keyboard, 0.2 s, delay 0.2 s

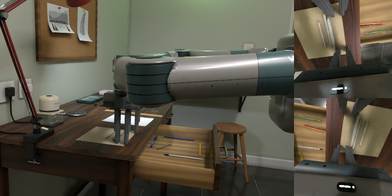R -44 309 1000, 0 100 0, -98 0 22, 21. L -74 309 871, 0 100 0, 97 0 -22, 20. Base. Camera 1072, 1 18 98, 100 -5 0

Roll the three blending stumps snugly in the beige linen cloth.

R> a1 x10 L> a1 w1 x10
